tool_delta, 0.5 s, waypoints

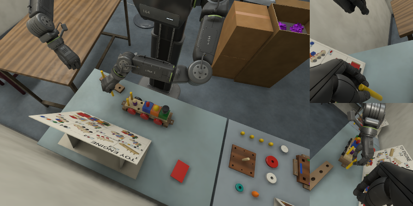R -325 594 486, 0 100 0, 80 0 -61, 0, tips 8 38 102, 17 39 104, 6 37 57, -8 34 51, -18 33 46. L -181 673 419, -1 100 0, 92 1 38, 4, tips 13 -31 104, 20 -48 105, 5 -46 105, -8 -34 48, -18 -34 43. Base. Camera 801, 5 89 46, 100 -6 0

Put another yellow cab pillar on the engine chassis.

R500500500t502501500i500501500m500500500r499500501l500501501 L389552484503500500496t501490496i499506498m500505498r499499499l500499499 B500500500
